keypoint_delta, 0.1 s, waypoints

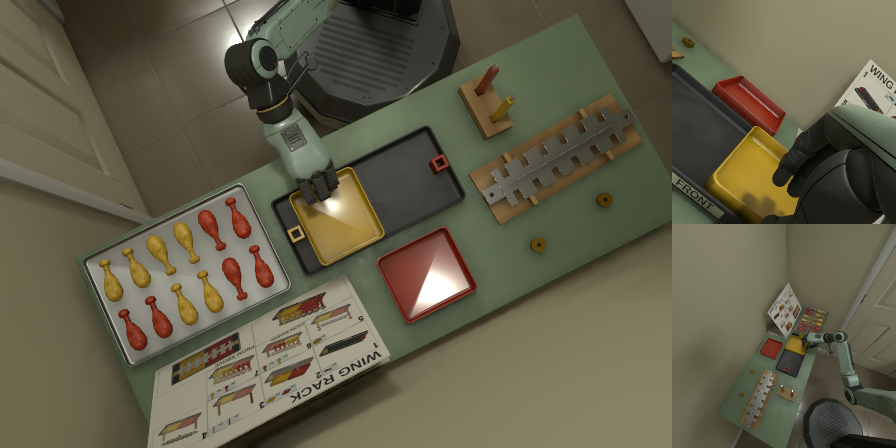R -48 1116 222, 12 95 -27, 49 -30 -82, 30, tips 19 31 148, 27 81 150, 6 81 150, -17 82 145. Base. Camera 2028, -1 99 12, 100 1 0

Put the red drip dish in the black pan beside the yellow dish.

R553469462495502518473505498t500500500i500500500m500500500r500500500 B500500500
